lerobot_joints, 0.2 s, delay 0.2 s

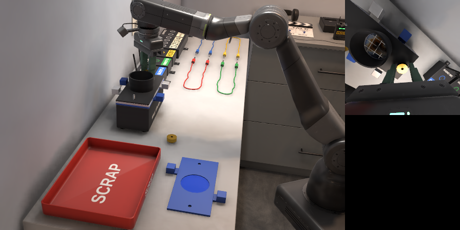R joints -54 45 35 0 100 132, 482 479 969, 0 0 -100, 98 22 -1, 37. Torso joints 265. Base. Camera -682 848 1483, 81 -32 -48, -35 -94 5
{"j1.pos": -54.4, "j2.pos": 45.4, "j3.pos": 34.9, "j4.pos": 0.1, "j5.pos": 99.9, "j6.pos": 132.0, "grip.pos": 34, "t1.pos": 264.8, "forward.pos": 0.0, "left.pos": 0.0, "turn_left.pos": 0.0}

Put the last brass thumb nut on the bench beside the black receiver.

{"j1.pos": -54.4, "j2.pos": 45.4, "j3.pos": 34.9, "j4.pos": 0.1, "j5.pos": 99.9, "j6.pos": 131.9, "grip.pos": 0, "t1.pos": 264.8, "forward.pos": -0.2, "left.pos": -0.1, "turn_left.pos": 0.0}
